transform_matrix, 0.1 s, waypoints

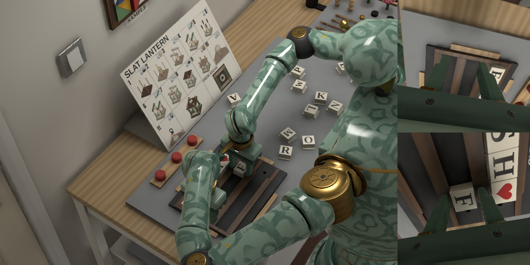R 400 65 50, 0 -2 -100, 100 0 0, 44. L 368 290 122, 0 -1 -100, 100 -1 0, 44. Base. Camera -166 949 1457, 41 -50 -76, -81 -58 -5
right matrix: 0.002 1.000 0.003 0.400 1.000 -0.002 -0.016 0.065 -0.016 0.003 -1.000 0.050; gripper: 0.044
left matrix: 0.009 1.000 0.004 0.368 1.000 -0.009 -0.006 0.290 -0.006 0.004 -1.000 0.122; gripper: 0.044
base: 0.000 0.000 0.000

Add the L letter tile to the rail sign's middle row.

right matrix: 0.002 1.000 0.001 0.400 1.000 -0.002 -0.013 0.065 -0.013 0.001 -1.000 0.056
left matrix: 0.005 1.000 0.004 0.368 1.000 -0.005 -0.005 0.290 -0.005 0.004 -1.000 0.121; gripper: 0.045
